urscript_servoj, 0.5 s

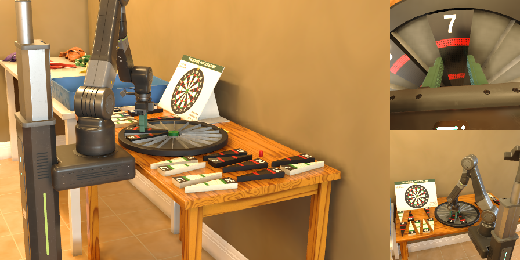R joints -48 35 115 -1 30 -95, 339 212 47, 0 0 -100, 59 81 0, 40. Torso joints 446. Base. Camera -553 -1919 700, 45 85 -28, 88 -47 2
servoj([-0.8380, 0.6100, 2.0074, -0.0097, 0.5229, -1.6617])
rq_move(163)
set_torso([0.446])
set_base([0.000, 0.000, 0.0000])

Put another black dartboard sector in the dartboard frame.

servoj([-0.8369, 0.6229, 2.0090, -0.0091, 0.5095, -1.6654])
rq_move(128)
